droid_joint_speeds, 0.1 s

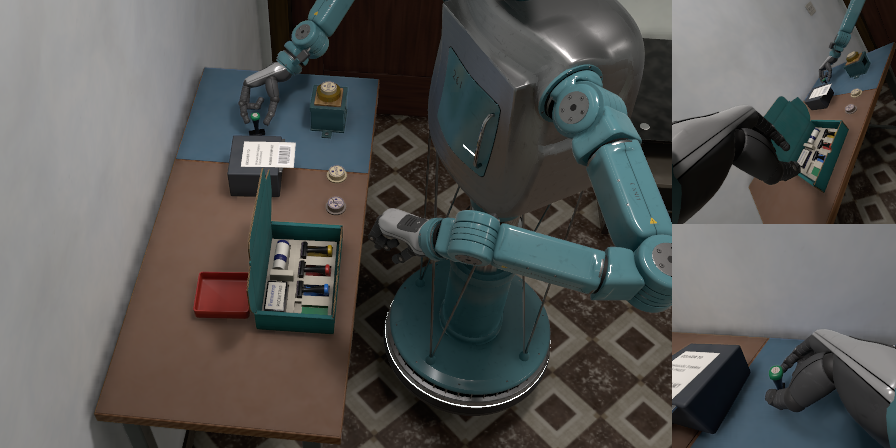R joints 5 73 -38 105 -16 -14 145, 458 -354 896, 39 64 -67, 86 -52 0, 18, tips 16 23 124, 16 69 126, 7 44 74. L joints 42 78 -33 120 108 -52 -30, 418 255 1103, 14 -22 -97, -49 83 -26, 11, tips 15 -28 124, 15 -66 126, 6 -44 74. Torso joints 370. Base. Camera 834 1005 2213, -25 -58 -77, -92 39 0

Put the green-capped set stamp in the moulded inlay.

[0.02, 0.00, -0.02, 0.01, 0.01, -0.02, -0.01, 0.87, 0.000, 0.000, 0.000, 0.000, -0.017, 0.000, 0.000, 0.000, 0.000, 0.00, 0.00, 0.00, 0.00, 0.00, 0.00, 0.00, 0.89, 0.000, 0.000, 0.000, 0.000, 0.000, 0.000, 0.000, 0.000, 0.000, 0.000, 0.000, 0.000, 0.00]
